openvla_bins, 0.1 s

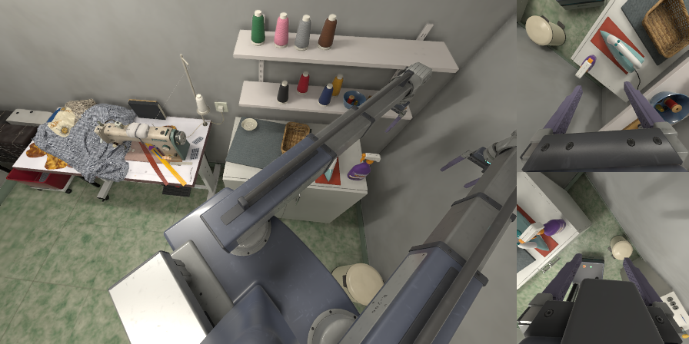R 748 17 760, 0 47 88, 64 68 -36, 80. L 529 -214 882, 0 47 88, -64 -68 36, 80. Camera 1091, 0 -47 -88

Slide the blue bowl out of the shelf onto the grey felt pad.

128 128 128 128 128 128 255 128 127 129 130 127 122 127
